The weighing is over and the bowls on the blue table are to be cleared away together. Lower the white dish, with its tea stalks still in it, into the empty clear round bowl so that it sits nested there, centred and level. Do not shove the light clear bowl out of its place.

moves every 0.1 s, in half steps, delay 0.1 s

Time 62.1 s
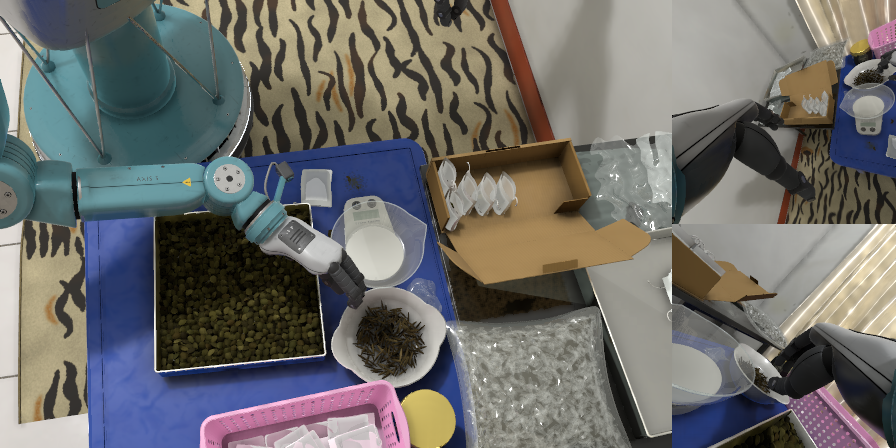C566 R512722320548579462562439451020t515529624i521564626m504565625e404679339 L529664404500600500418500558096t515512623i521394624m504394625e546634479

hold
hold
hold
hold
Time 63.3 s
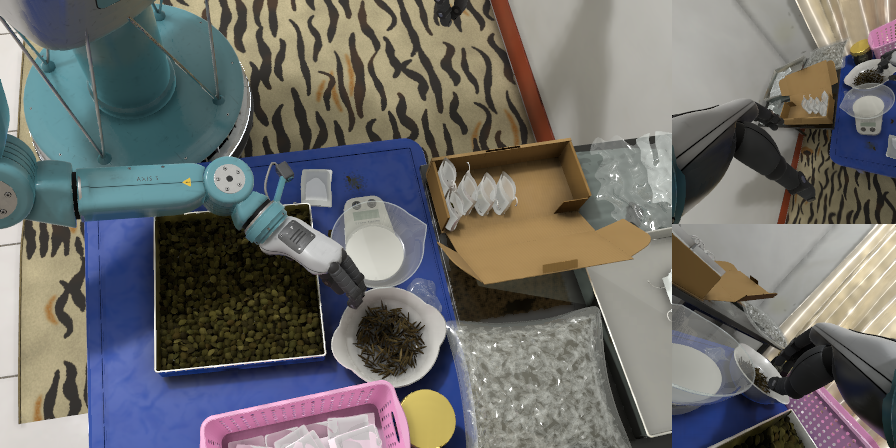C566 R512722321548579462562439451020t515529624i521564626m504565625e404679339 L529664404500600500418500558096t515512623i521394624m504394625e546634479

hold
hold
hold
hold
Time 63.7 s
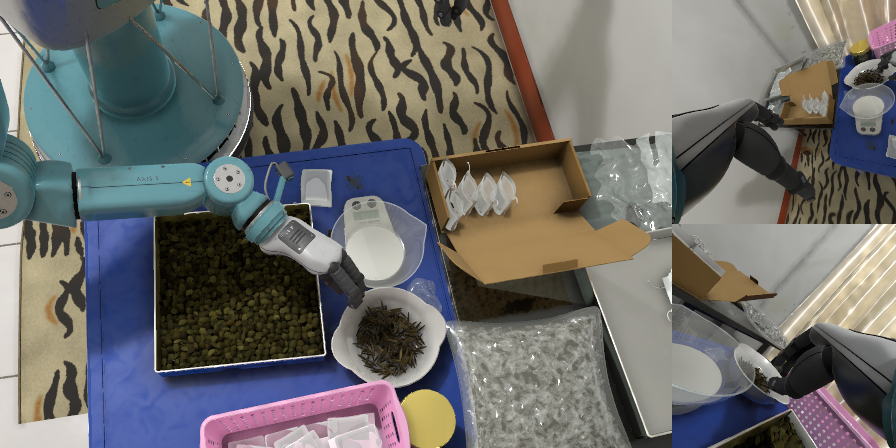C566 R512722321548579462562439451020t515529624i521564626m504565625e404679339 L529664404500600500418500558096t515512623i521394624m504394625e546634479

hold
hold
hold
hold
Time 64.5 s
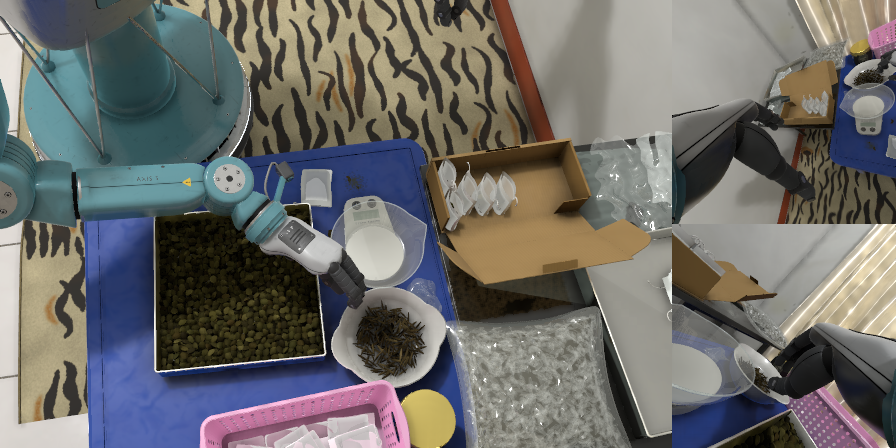C566 R512722321548579462562439451020t515529624i521564626m504565625e404679339 L529664404500600500418500558096t515512623i521394624m504394625e546634479

hold
hold
hold
hold
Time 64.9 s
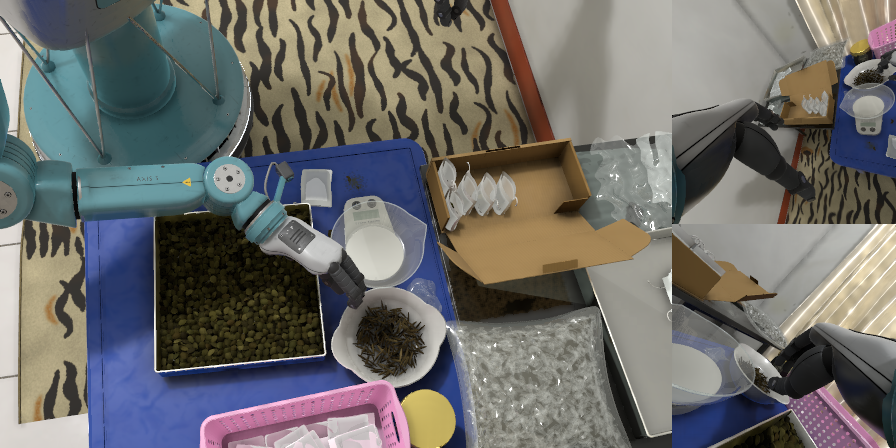C566 R512722321548579462562439451020t515529624i521564626m504565625e404679339 L529664404500600500418500558096t515512623i521394624m504394625e546634479

hold
hold
hold
R502510497
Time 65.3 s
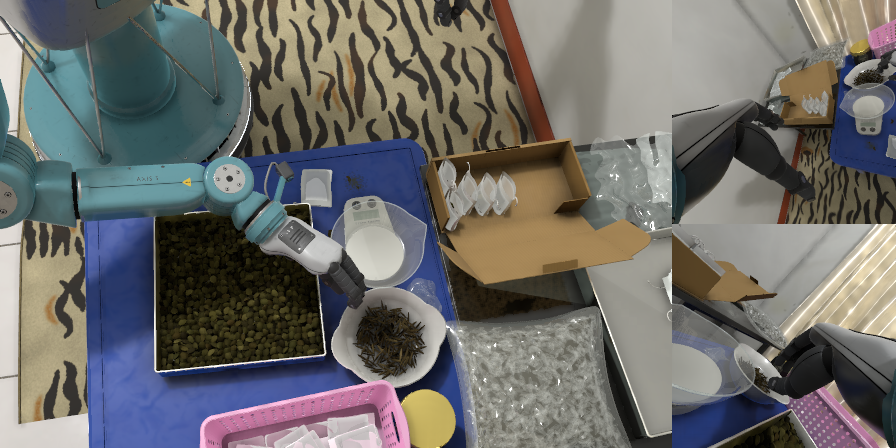C566 R512722321548579462562439451020t515529624i521564626m504565625e404679339 L529664404500600500418500558096t515512623i521394624m504394625e546634479

R504522493
R508534491
R508540491
R507540493
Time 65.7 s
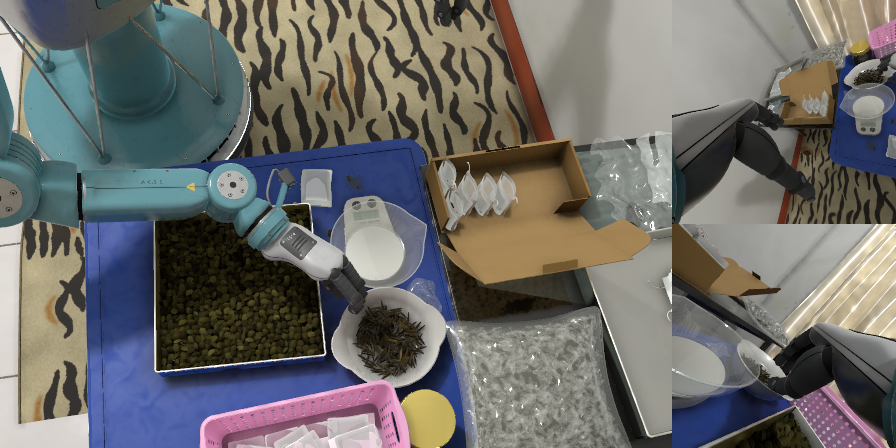C566 R513726319548579462562439451020t515529624i521564626m504565625e405680341 L529664403500600500418500558096t515512623i521394624m504394625e546634479

R505534496500498500500
R502524497
R500516500
R500508500
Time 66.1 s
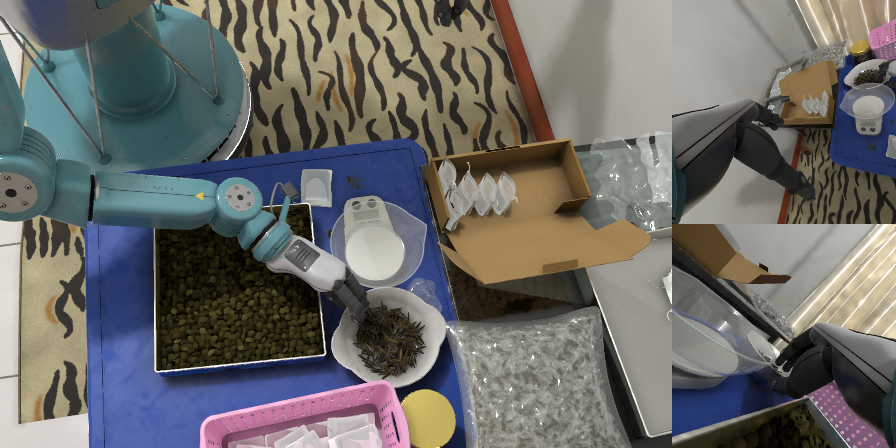C566 R514733318548579462562439452020t515529624i521564626m504565625e408681343 L529664403500600500418500558096t515512623i521394624m504394625e546634479

hold
hold
R500500500
hold
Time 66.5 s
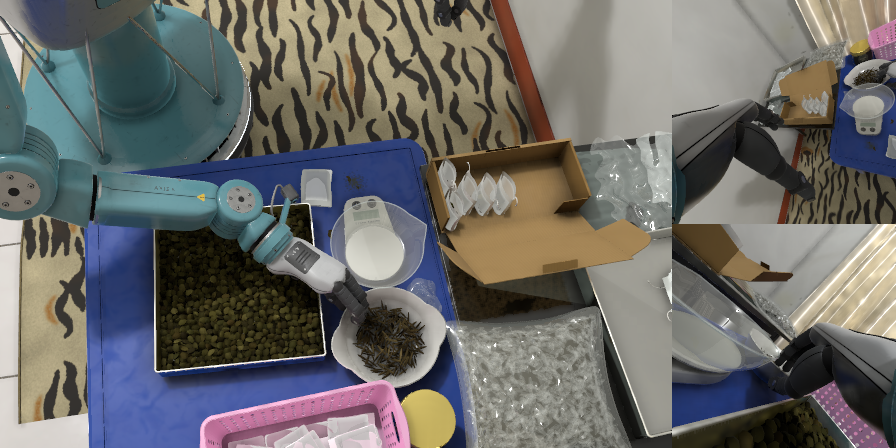C566 R514734318548579462562439452020t515529624i521564626m504565625e409681343 L529664403500600500418500558096t515512623i521394624m504394625e546634479

Rt500504500i500495500m500495500
Rt500505500i500494500
Ri500494500m500495500
Rt500505500i500494500m500494500
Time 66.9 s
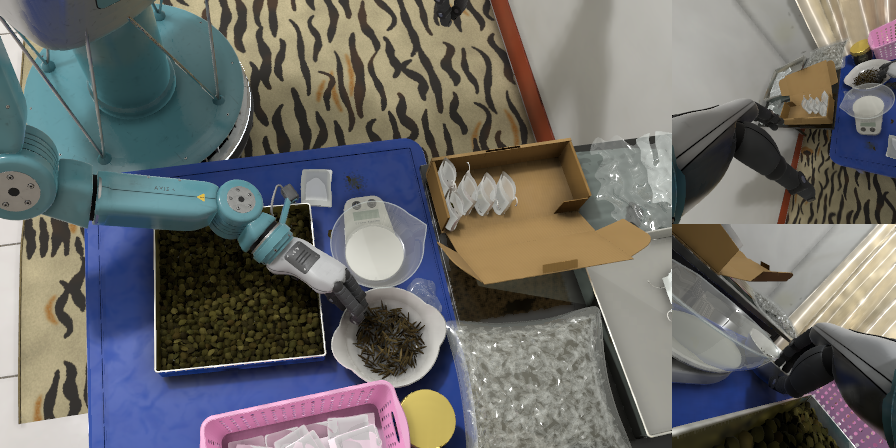C566 R514734318548579462562439452014t515532624i521561626m504561626e409681343 L529664403500600500418500558096t515512623i521394624m504394625e546634479

Rt500504500i500494500m500495500
Rt500504500i500494500m500494500
Rt500505500i500494500m500494500
Rt500505500
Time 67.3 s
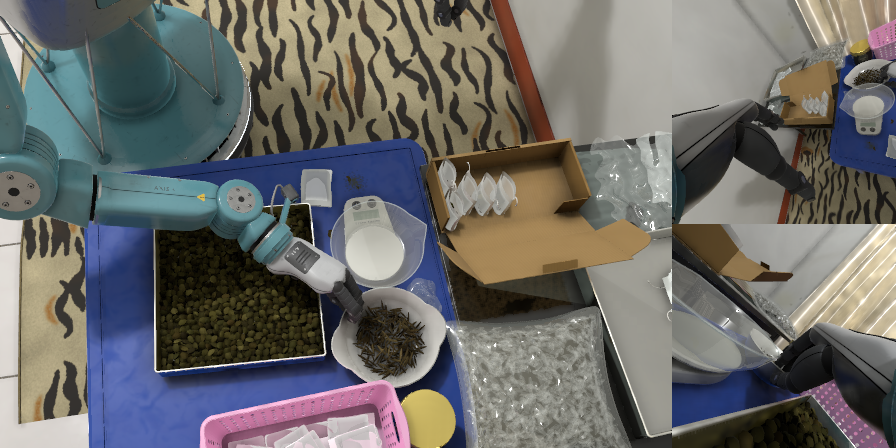C566 R514734318548579462562439452003t515537624i521555626m504555626e409681343 L529664403500600500418500558096t515512623i521394624m504394625e546634479

Rt500504498i500495498m500498498
Rt501510496i499492496m500497497
Rt501516493i499488494m500495496
Ri499490495
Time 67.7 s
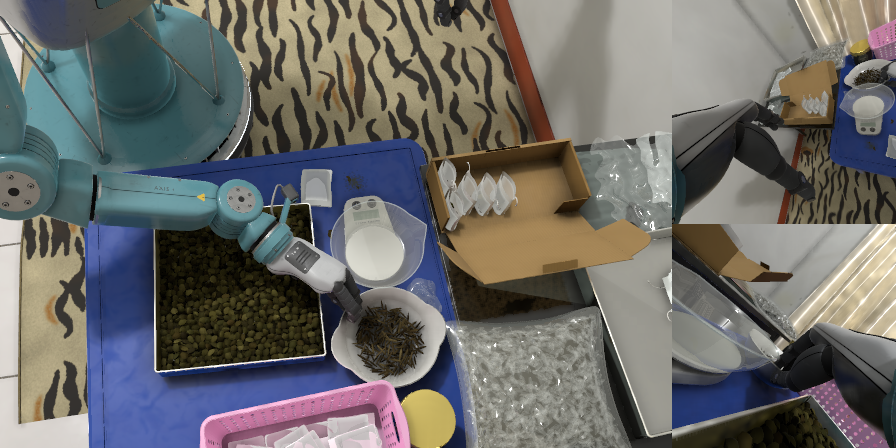C566 R514734318548579462562439452000t515538624i521552626m504554625e409681343 L529664403500600500418500558096t515512623i521394624m504394625e546634479

Ri499489496
hold
hold
hold
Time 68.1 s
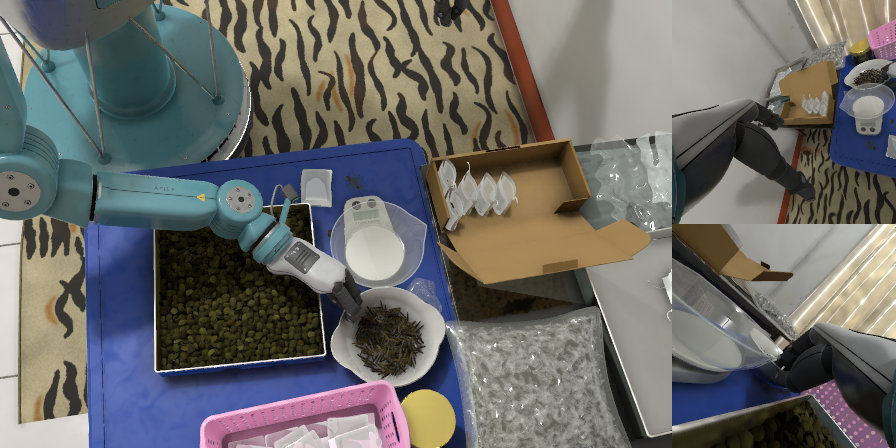C566 R514734318548579462562439452000t515539624i522552626m504554625e409681343 L529664403500600500418500558096t515512623i521394624m504394625e546634479

R499498497499500497500
R497496493498500496500
R494492487496502495500
R493488484497502493500
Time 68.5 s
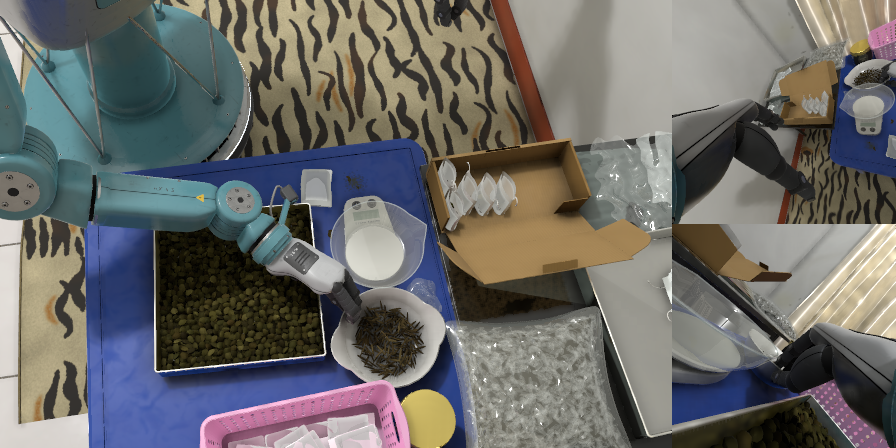C566 R513734318549578462562438452000t515539624i522552626m504554625e408681343 L529664403500600500418500558096t515512623i521394624m504394625e546634479

R494478487496502491500
R494468491493502489500e488494488
R496454495491502485500
R497442498490504482500
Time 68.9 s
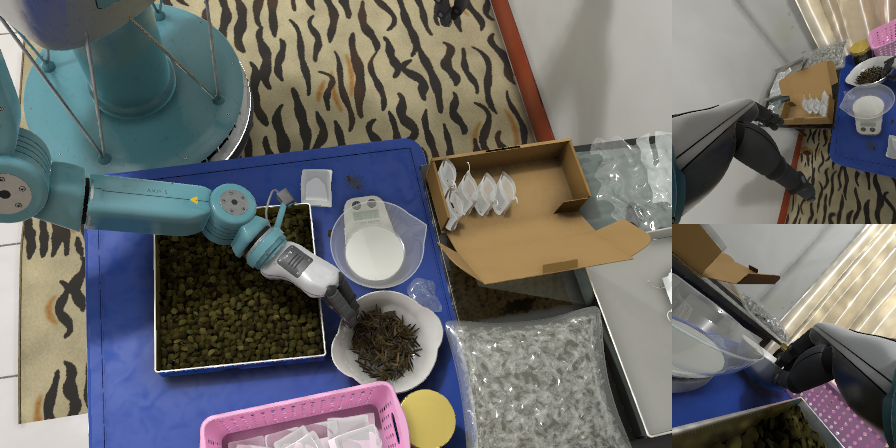C566 R512730315553574458557433453000t514538624i522552626m504555626e406680342 L529664403500600500418500558096t515512623i521394624m504394625e546634479

R496436502490504482500t504515495m501492497
R495440509490504482500
R489450521492504486500
R483464539495502490500
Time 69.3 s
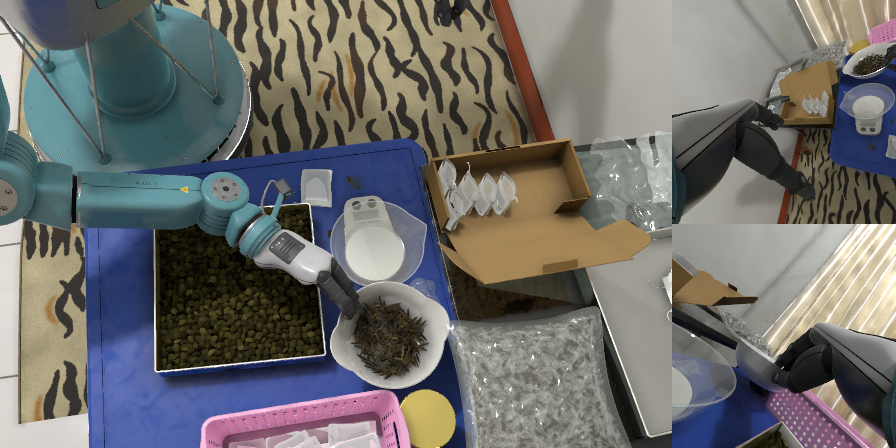C566 R512717315560564452547423456000t515538624i522552626m504555626e403680341 L529664403500600500418500558096t515512623i521394624m504394625e546634479

R477480556
R475492567498500496500
R479498572e484512526
R487498572e493512526
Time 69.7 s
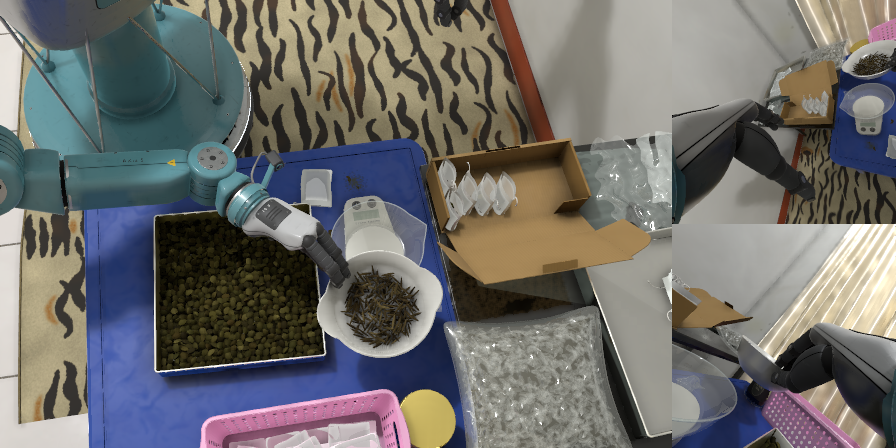C566 R507712326563560451543420458000t515538624i522552626m504554626e398682345 L529664403500600500418500558096t515512623i521394624m504394625e546634479

R498500569
R507500568
R516500569
R518500565
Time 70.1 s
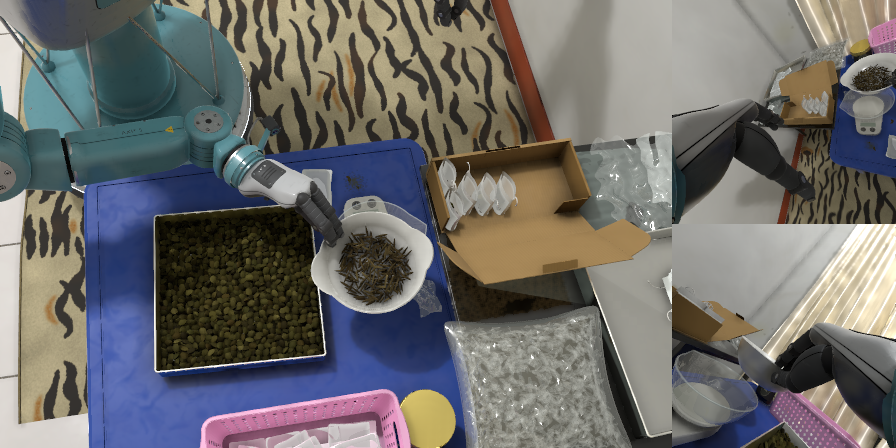C566 R506712340563560450543420458000t515538624i522552626m504554626e398685352 L529664403500600500418500558096t515512623i521394624m504394625e546634479

R515502552
R510502537
R506500520
hold
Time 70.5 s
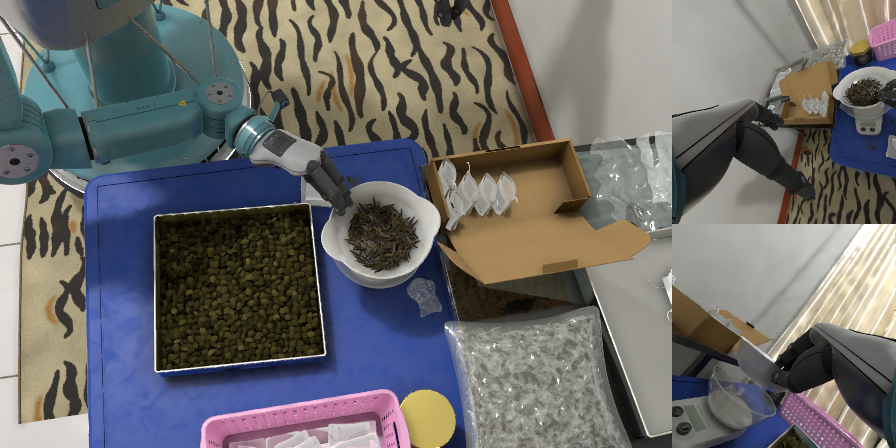C566 R509712351563560450543420458000t515538624i522552626m504554626e402687359 L529664403500600500418500558096t515512623i521394624m504394625e546635479

hold
hold
hold
hold
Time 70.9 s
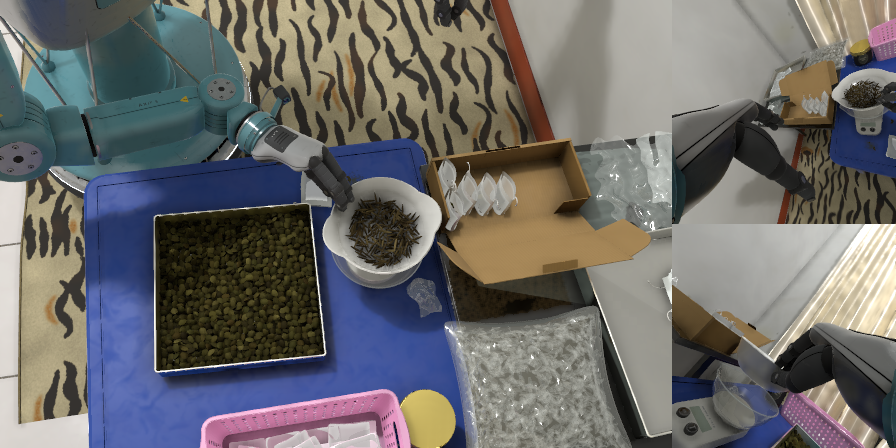C566 R509712352563560450543420458000t515538624i522552626m504554626e402687360 L529664403500600500418500558096t515512623i521394624m504394625e546635479

hold
hold
hold
hold
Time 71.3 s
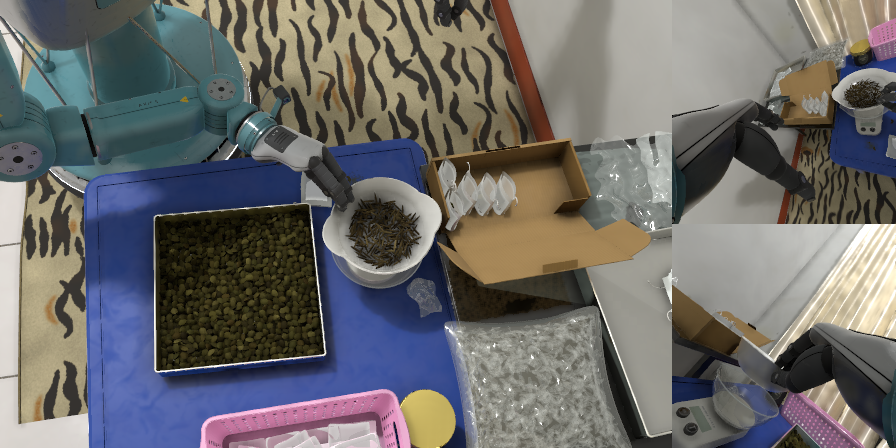C566 R509712352563560450543420458000t515538624i522552626m504554626e402687360 L529664403500600500418500558096t515512623i521394624m504394625e546635479

hold
hold
Rt504515494m500493495
hold
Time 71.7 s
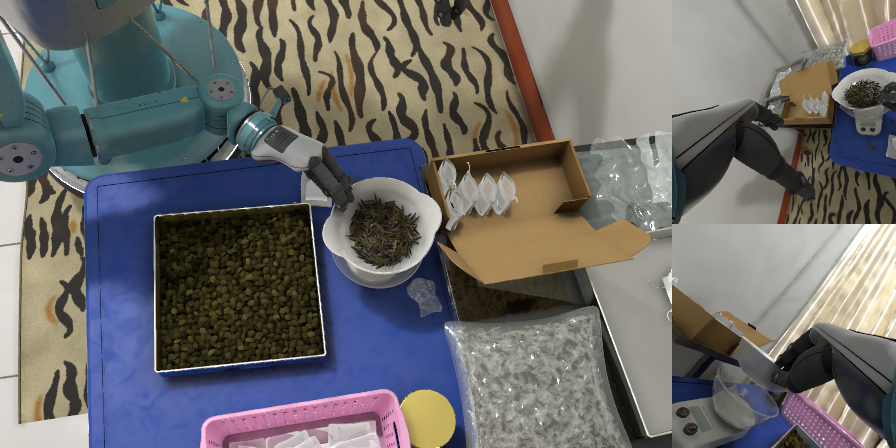C566 R509712352563560450543420458000t515538624i522552626m504554626e402687360 L529664403500600500418500558096t515512623i521394624m504394625e546635479

hold
hold
hold
hold
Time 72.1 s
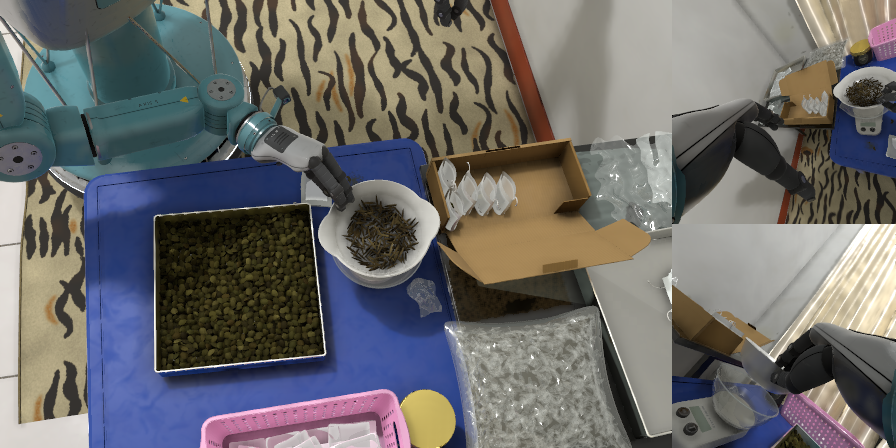C566 R509712352563560450543420458000t516538624i522552626m504553625e402687360 L529664403500600500418500558096t515512623i521394624m504394625e546635479

hold
hold
hold
hold
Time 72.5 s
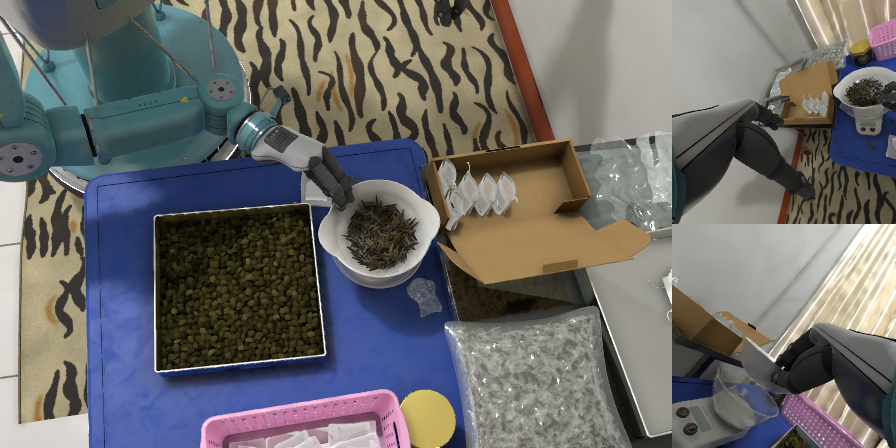C566 R509712352563560450543420458000t516538624i522552626m504553625e402687360 L529664403500600500418500558096t515512623i521394624m504394625e546635479

hold
Rt503515495i498488495m501495497
hold
hold
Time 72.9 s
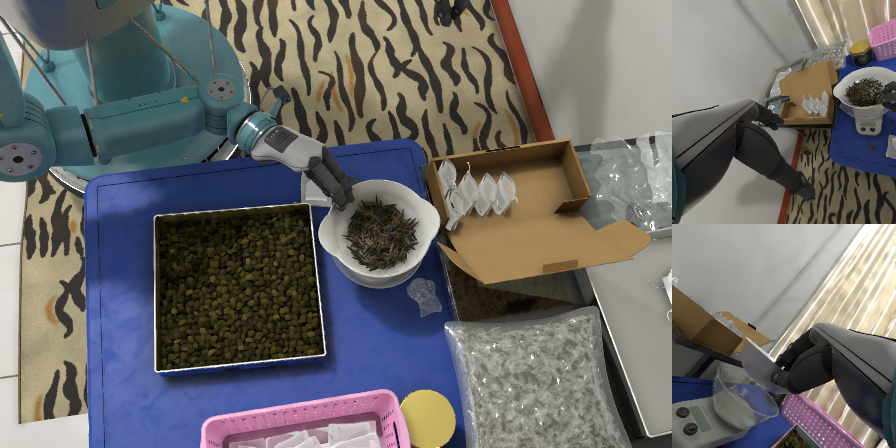C566 R509712352563560450543420458000t516538624i522552626m504553625e402687360 L529664403500600500418500558096t515512623i521394624m504394625e546635479

hold
hold
hold
hold
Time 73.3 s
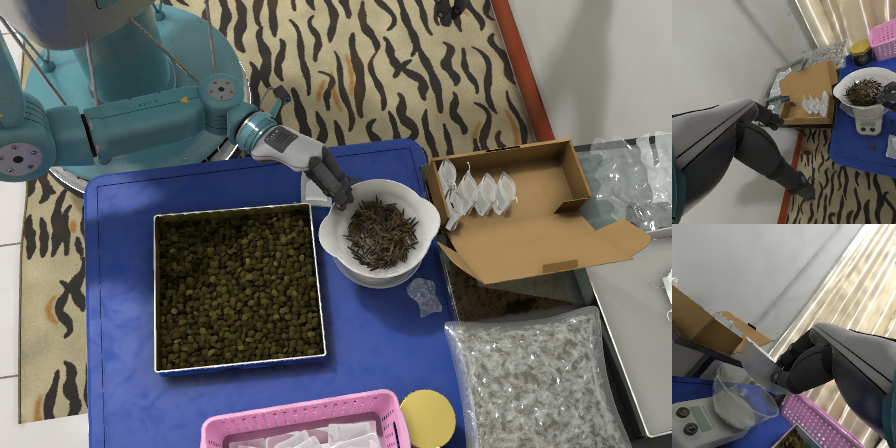C566 R509712352563560450543420458000t516538624i521552626m504553625e402687360 L529664403500600500418500558096t515512623i521394624m504394625e546635479

hold
hold
hold
hold
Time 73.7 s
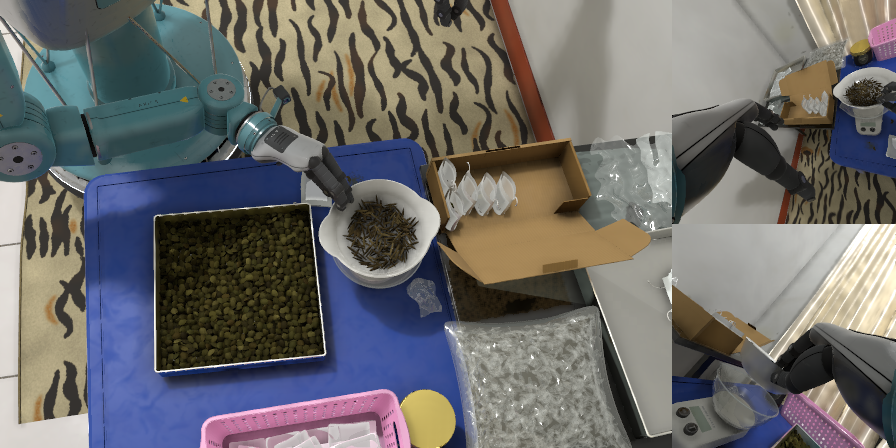C566 R509712352563560450543420458000t516538624i521552626m504553625e402687360 L529664403500600500418500558096t515512623i521394624m504394625e546635479

hold
hold
R502506501499500502500
R503516502498500503500
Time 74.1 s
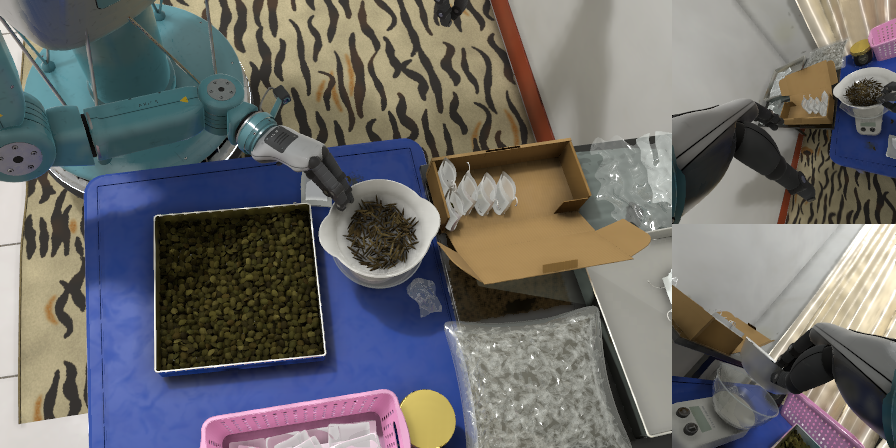C566 R509712352563560450543420458000t516538624i521552626m504553625e402687360 L529664403500600500418500558096t515512623i521394624m504394625e546635479

R505526503497500505500
R504530505497500505500
R502528504498500503500
R502522501499500502500
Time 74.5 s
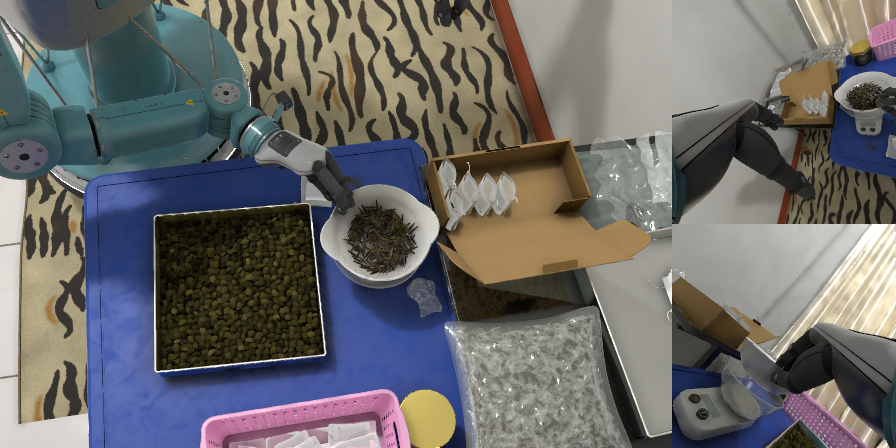C566 R510717353561561449546421459000t516538624i521552626m504553625e404688361 L529664403500600500418500558096t515512623i521394624m504394625e546635479

R500520500
R500518500m500496498
R500514500
R500510500
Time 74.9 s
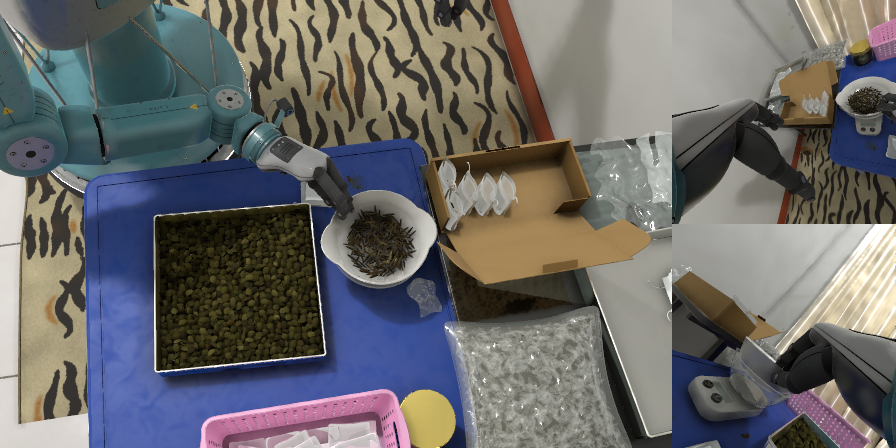C566 R510722353560562449547422459000t516538624i521552626m504553625e405688362 L529664403500600500418500558096t515512623i521394624m504394625e546635479

hold
R500500500500500500500
hold
R500500500
